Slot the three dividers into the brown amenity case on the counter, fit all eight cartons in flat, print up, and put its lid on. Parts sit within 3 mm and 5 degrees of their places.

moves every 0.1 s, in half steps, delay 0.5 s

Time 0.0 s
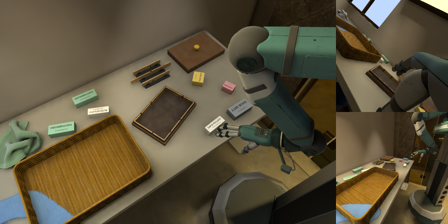C557 R556684342455588515420453538096t515488623i521606624m504606625e546588350

hold
R500502500
R500510500e500510500
R500518500e500520500
R500528500e500528500
R500534500e500534500
R500544500e500544500
R500552500e502552501
R500556500e503554499
R500546500e502546501
R500542500e500544500
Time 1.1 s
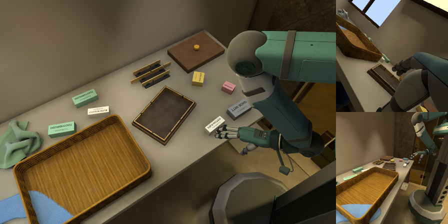C557 R556688342455588515420453538096t515488623i521606624m504606625e546592350

R500544500e500544500
R500542500e500542500
R500542500e500542500
R500540500e500540500
R500540500e500540500
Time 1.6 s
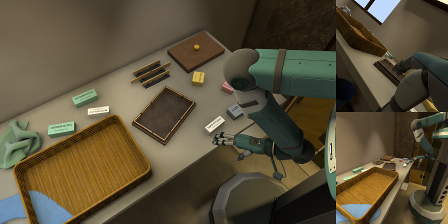C557 R556701342455588515420453538096t515488623i521606624m504606625e546604350

R500538500e500538500
R500540500e500540500
R500538500e500540500
R500542500e500542500
R500542500e500542500
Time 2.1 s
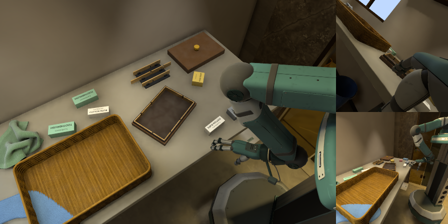C557 R556712342455588515420453538096t515488623i521606624m504606625e546616350

R500540500e500540500
R500544500m500495502e500538500
R495550502m499489504e498534499
R492554502m499482507e498534499
R484554505m497469512e494530499
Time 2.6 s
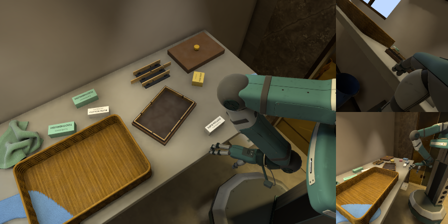C557 R556722342455588515420453538096t515488623i521606624m504606625e546626350

R479554504m496456519e492524498
R474546506m496440527e490516497
R468538507m495429540e489506499
R467530509m495416549e488498500
R467526509m495411556e487494499
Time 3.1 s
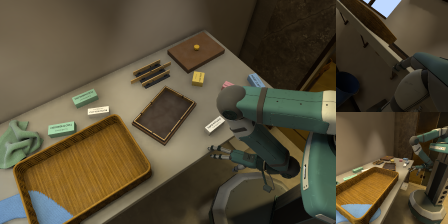C557 R559731341453587517422450537096t515488623i521606624m507639609e547639351

R467526509m495405561e486494501
R495500502498500499500t500501500
Rm494403571
hold
Rm500486502e482468508
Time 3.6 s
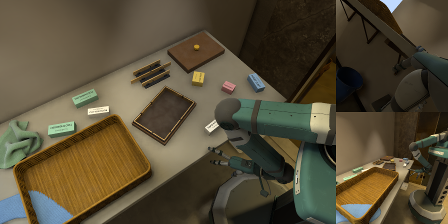C557 R560745341454587518421450536096t515487623i521606624m508671564e548653350

Rm501519500e482494508
Rm501524500e483508509
Rm501515499e484512507
R500502500500500500500
R500500500
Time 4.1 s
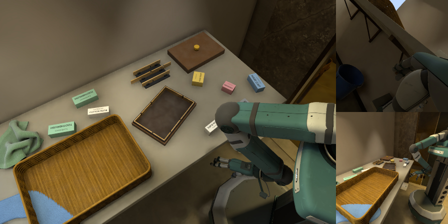C557 R560748341454586519421450534092t515488623i521606624m503584625e550655349

Rt517515501m500487500
Rt519525502i501491503m500481501
Rt517533502i501481505m499484502
Rt511529499i503480504m500481498
Rt509526498i502480503m500481497
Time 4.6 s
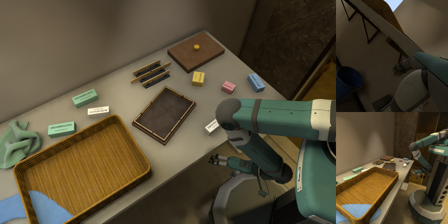C557 R559746341453587518421450535096t515489623i521606624m504605625e550651349

Rt508524495i500480500m501482496
Rt507517496i499480499m501483494
Rt507510496i498480498m501483493
Rt506504498i498481496m501484492
Rt506502498i498485496m500485491
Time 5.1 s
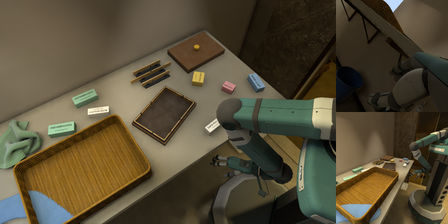C557 R559746341454587518421450535054t535519625i523590628m503586626e550651349

Rt505501499i499491497m500486490
Ri500495497m500487489
Ri500496497m500488488
R499496497499498497500i500496497m500489487
R496486491494496485500i499496497m500491487
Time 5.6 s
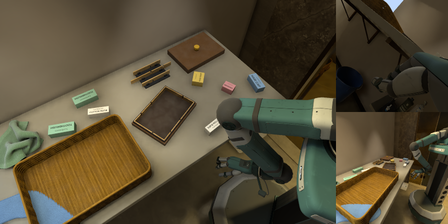C557 R559746341454587518421450535001t547542620i522560627m505557617e550651349

R491472483489492471500m501492487
R488460480486488460500m501493487
R487452479486488455500m500496489
R489450482486490455500m500499491
R489450487486492455500m500501494
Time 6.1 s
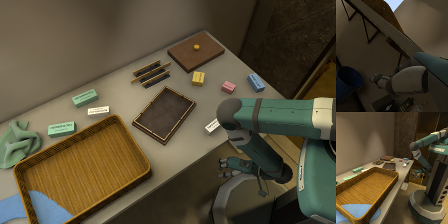C557 R559746341454587518420451535000t552543619i521548622m505537600e550650349

R486450492487494458500m500502495
R481452496488496461500m500502495e533346477
R480452498488498464500m500503495e548360476
R478450499490498465500m500503495
R473442503491498467500m500503496
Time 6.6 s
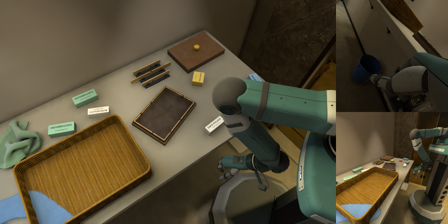C557 R557736336484599505406484531000t552543619i520546620m505528581e542619345

R468436507492496470500m500503496
R464428514495494472500m500503496
R458422522498490476500m500503496
R453420531498484478500m500504496
R445424540501480482500m500504497
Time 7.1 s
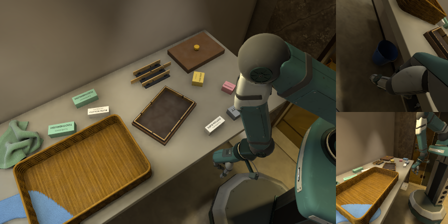C557 R554724334518598494406519528000t552543619i520546620m505532573e550581340

R438434553502478488500m500503497
R440450558502478492500
R450468552503480495500m500501499
R466482540504484497500
R484494521
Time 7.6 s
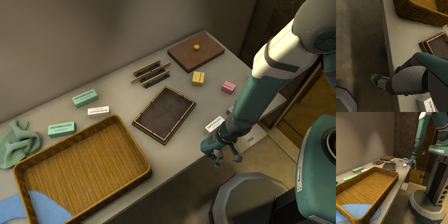C557 R545704339540591493411541520000t552543619i520546620m505537567e567558335

hold
R501500503
hold
B502500499
B511500495
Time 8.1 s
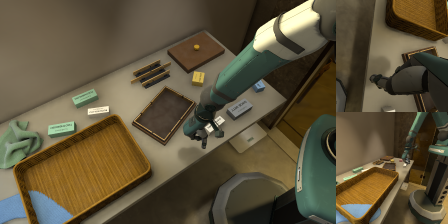C557 R532692352547588504412547505000t552543619i520546620m505540564e572555337

B525500489
B540499483
B551499478
B559499476
B562499475
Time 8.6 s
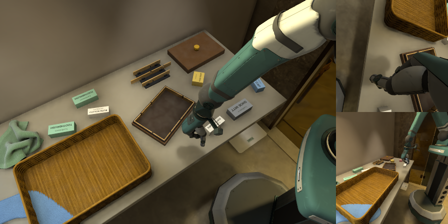C557 R531692353547588504412547504000t552543619i520546620m505540564e572555338

B561499474
B555499476
B547499480
B535499485
R501500498500500500500 B520500492
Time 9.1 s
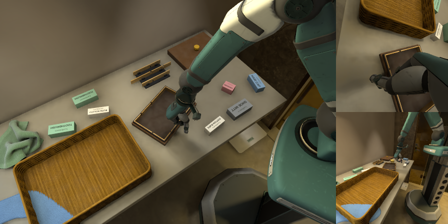C557 R515692368547588502412547509000t552543619i520546620m505540564e555555351

hold
hold
hold
hold
R499500502
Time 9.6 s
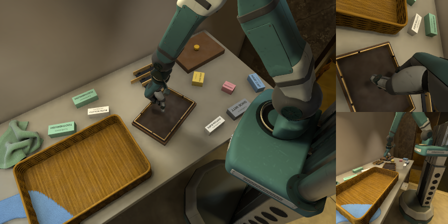C557 R496692390547588498413547516000t552543619i520546620m505540564e535555370

hold
hold
hold
R493504521501496498500e503516506
R484508544500490496500
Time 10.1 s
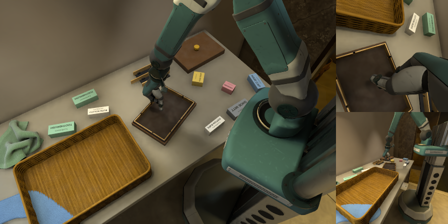C557 R495692391547588497413547517000t552543619i520546620m505540564e533555371

R474514570500484491500
R465518591499480490500
R462522600499476490500
R462522605499472490500
R464520606498472492500
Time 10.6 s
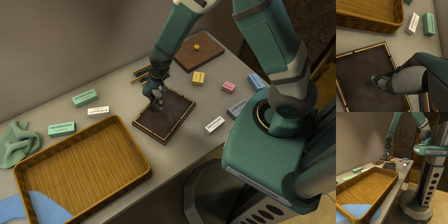C557 R494693393547588498413547516000t552543619i520546620m505540564e533556371

R464522606498472492500
R463522603497470494500
R466520598497470494500
R469516584496474495500
R474514570497478496500
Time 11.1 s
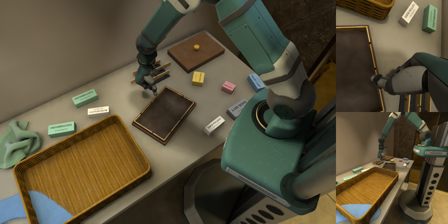C557 R486697415554584507416555499000t552543619i520546620m505540564e527569383

R481510551498484499500
R488506534498490499500
R495502518
R499500506500498500500
hold
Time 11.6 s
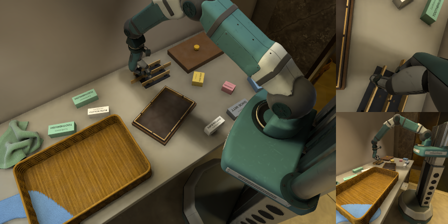C557 R477702441557580518424560477000t552543619i520546620m505540564e521590396

hold
R502512501t500499500
R503526502
R503532502
R502530501t500500499
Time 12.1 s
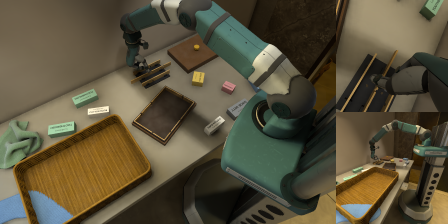C557 R474704450557579522427561469000t552543619i520546620m505540564e520599399

R503526499
R500522500
R500514500
R500510500
hold
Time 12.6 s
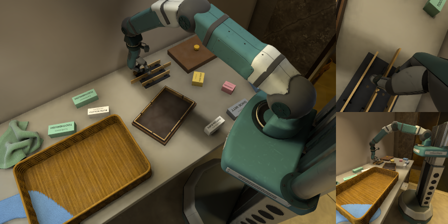C557 R475709450557579522427561469000t552543619i520546620m505540564e520601400

Rt500501500
Rt500502500
hold
Rt494505500
Rt494504501
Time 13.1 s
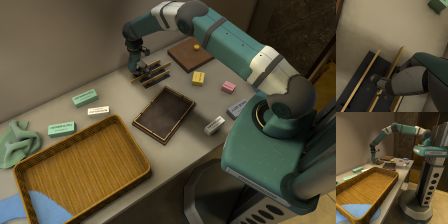C557 R475713450557579522427561469000t552543618i520546620m505540564e519605401

Rt494503501
Rt494501501
Rt494500501
Rt494500501
Rt494502500
Rt494503499
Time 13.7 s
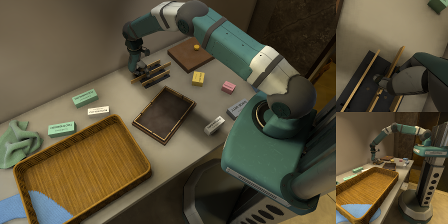C557 R475713450557579522427561469000t547547619i520546620m505540564e519605401

Rt494503499
Rt494504499i500499499
Ri500498499
Rt495504499i500497498
Rt495504499
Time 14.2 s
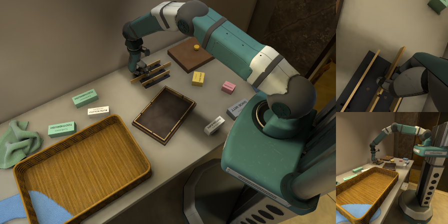C557 R475713450557579522427561469000t539549620i520546620m505540564e519605401

R500496500
R501476498500504500500
R503456495500514500500
R509450484500538500500
R517458473500560500500
R523474467500574500500
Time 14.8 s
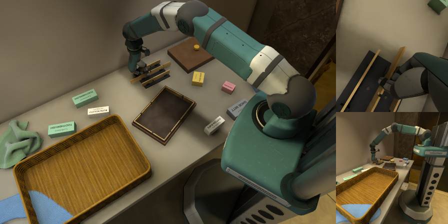C557 R475713450557579522427561469000t536550619i520546620m505540564e519605401

R527488465501582498500
R532496463501584498500
R536498461501584498500
R539498455501584498500
R540498454501584498500
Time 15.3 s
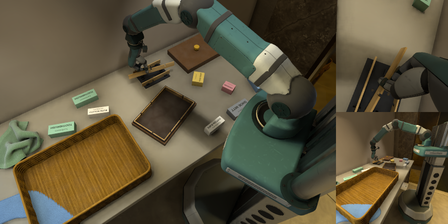C557 R477704446560579508421561488000t536550619i520546620m505540564e521595399

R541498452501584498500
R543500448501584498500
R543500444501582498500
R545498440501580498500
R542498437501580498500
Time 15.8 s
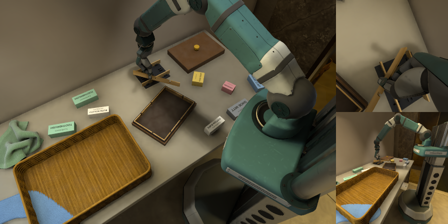C557 R485702434550579465435561545000t536550619i520546620m505540564e526584397

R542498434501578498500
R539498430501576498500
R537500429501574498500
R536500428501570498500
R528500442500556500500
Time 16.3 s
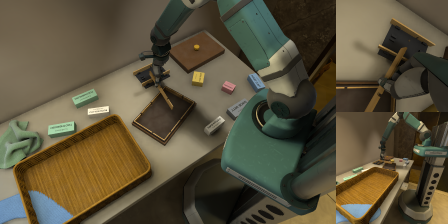C557 R495702420514579441483561577000t536550619i520546620m505540564e533571392

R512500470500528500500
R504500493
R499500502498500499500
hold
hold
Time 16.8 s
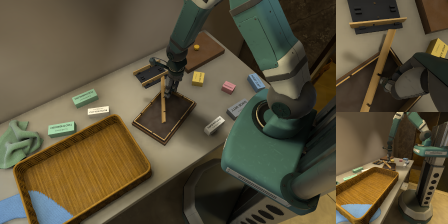C557 R503702402474580445536560571000t533552619i520544619m505540564e537562384

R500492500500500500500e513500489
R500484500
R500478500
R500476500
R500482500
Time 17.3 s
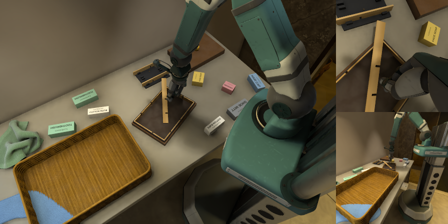C557 R505702398467580449545560566000t533552619i520544619m505540564e537560382

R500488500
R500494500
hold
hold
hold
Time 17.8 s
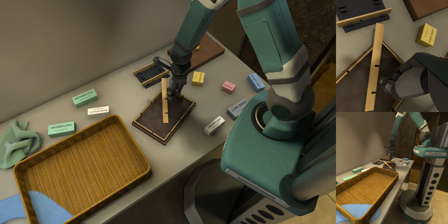C557 R505698398467580449545560566000t533552619i520544619m505540564e540558379

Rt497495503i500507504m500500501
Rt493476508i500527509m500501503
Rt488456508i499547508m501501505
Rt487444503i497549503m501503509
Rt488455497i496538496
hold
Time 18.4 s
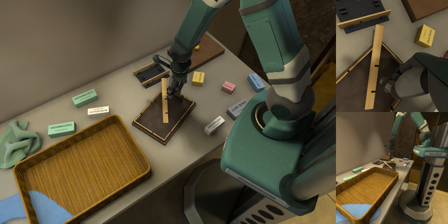C557 R505696398467580449545560566000t533552619i520545619m505540564e541557378

Rm500501502
Ri499502499
hold
hold
Rt500499500
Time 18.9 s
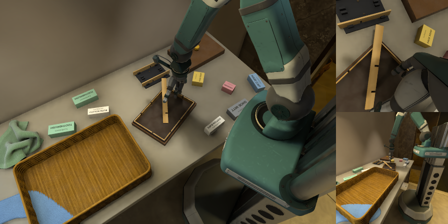C557 R505696398468580449545560566062t518495625i517601625m506543573e541557378

R499500502498502499500t500510502i500490502
R496502507491510491500t500518502i500482502
R491506511486520481500i500483501
R487510515480530470500t500512500i500487500
R486514517478534465500t500510500i500488500
R485514519479536460500t500513499i500487500
R485512519480536459500t500512500i500488500
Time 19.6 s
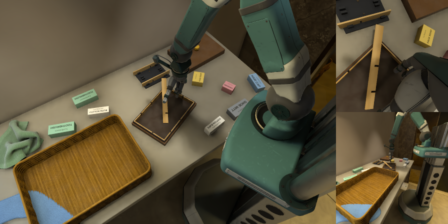C557 R505696398468580449545560566070t515489623i516604624m506544574e541557379

R485512519483534456500t500510500i500495500
R485512519485532457500t500507500i500496500
R485514519486528455500t500501500i500496500
R486512517489524457500t501512497i502483496m500500498
R489510512492518466500t500504499i500496499m499500500
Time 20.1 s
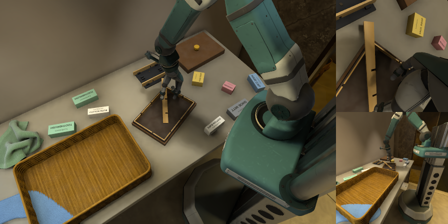C557 R502699402474578444574554541035t515511625i516579625m506544574e533567385

R492506509495512476500t501516497i501487497m500500498
R497504505498506487500t499496501i498508502m500500501
hold
hold
R503500499500500500500m500500501
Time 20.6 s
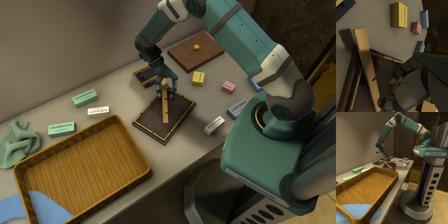C557 R498702406489578439597522512019t516522624i516568625m506544574e523586393

hold
hold
R502506501505500507500
R502514501509500512500
R502520501
